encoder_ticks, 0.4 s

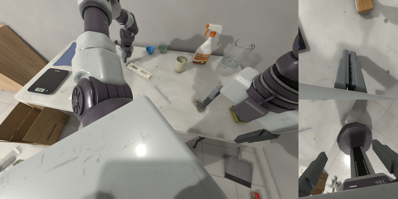R joints 136 7 -88 122 -67 42 -145, 308 26 277, 0 0 -100, 0 -100 0, 104. L joints -42 119 -16 80 -45 16 25, 297 717 16, -17 27 -95, 95 29 -9, 3. Torso joints 587. Camera 92 60 542, 29 43 -86, 83 -56 0
3599,2124,1047,3436,1284,2523,398,104,1571,3398,1868,2957,1536,2232,2337,3,587

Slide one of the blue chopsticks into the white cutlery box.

3599,2123,1047,3435,1284,2523,398,104,1582,3400,1874,2989,1523,2215,2366,0,587
